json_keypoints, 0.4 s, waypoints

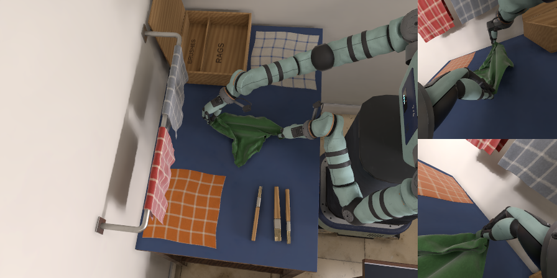R 712 -32 65, 24 27 -93, 85 40 34, 0, tips 16 32 106, 17 41 105, 4 32 102. L 432 -16 55, 22 -34 -91, -91 -40 -7, 0, tips 10 -40 104, 19 -44 106, 5 -47 109. Base. Camera 519 560 1364, 13 -37 -92, -99 -12 -9
{"right": {"points": [682.5, -64.2, 176.7, 703.1, -35.5, 61.5, 720.2, -27.5, 68.3], "thumb": [16.4, 31.7, 106.5], "index": [17.0, 40.9, 104.9], "middle": [4.3, 32.3, 102.3]}, "left": {"points": [404.9, 24.3, 164.5, 422.7, -20.0, 54.0, 440.9, -11.9, 55.5], "thumb": [10.4, -39.5, 104.5], "index": [19.5, -44.1, 106.1], "middle": [5.3, -47.0, 108.7]}, "base": [0.0, 0.0, 0.000]}

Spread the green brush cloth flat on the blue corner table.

{"right": {"points": [685.2, -65.8, 170.8, 705.2, -37.3, 55.5, 722.6, -29.2, 62.3], "thumb": [14.6, 56.4, 97.4], "index": [16.0, 29.8, 99.9], "middle": [4.3, 33.3, 102.7]}, "left": {"points": [429.8, 18.1, 157.5, 431.9, -17.0, 42.4, 451.6, -12.4, 43.1], "thumb": [14.4, -57.5, 97.5], "index": [15.7, -28.0, 98.4], "middle": [4.1, -32.5, 101.4]}, "base": [0.8, -0.7, 0.000]}
